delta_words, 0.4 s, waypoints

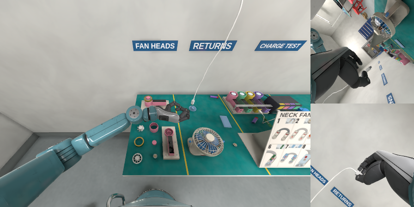R 241 -195 338, -11 77 63, -13 -64 75, 11, tips 14 32 124, 21 59 125, 4 59 125. L 130 350 326, 72 -4 69, -69 1 72, 13, tips 17 -27 107, 17 -67 108, 7 -43 74. Base. Head 0 46. Camera 603, 0 72 70, 100 0 0

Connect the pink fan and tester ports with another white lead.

R right 0 close 11t501522492i499488495m500490495 L right 9 away 9 tipaway 0 close 1t500500500i499500500m500500500
